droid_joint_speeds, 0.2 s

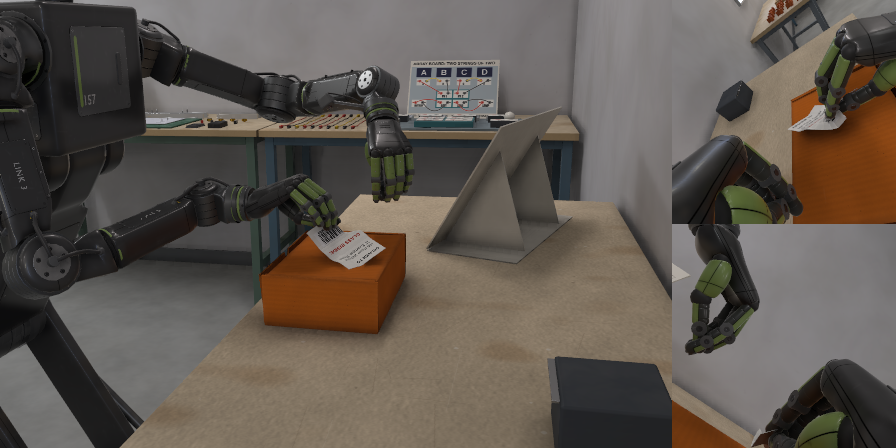R joints 16 12 -59 104 -66 -62 78, 502 3 137, 82 0 -57, 57 0 82, 0, tips 15 43 122, 22 50 125, 4 48 124, -12 45 120, -28 48 109. L joints 62 36 -58 78 91 -65 -41, 562 126 157, 4 -9 -100, -33 94 -9, 0, tips 14 -55 119, 22 -48 124, 3 -49 124, -13 -51 122, -28 -53 109. Torso joints 464. Base. Camera 808 -1112 434, -25 93 -25, 97 25 -2

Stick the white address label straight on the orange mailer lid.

[-0.16, 0.05, -0.11, -0.17, -0.31, 0.00, 0.35, 1.00, 0.000, 0.000, 0.000, 0.000, 0.000, 0.000, 0.000, 0.000, 0.000, 0.000, 0.000, 0.000, 0.000, 0.000, 0.000, 0.00, 0.00, 0.00, 0.00, 0.00, 0.00, 0.00, 1.00, 0.000, 0.000, 0.000, 0.000, 0.000, 0.000, 0.000, 0.000, 0.000, 0.000, 0.000, 0.000, 0.000, 0.000, 0.000, -0.001, 0.000, 0.000, 0.00]
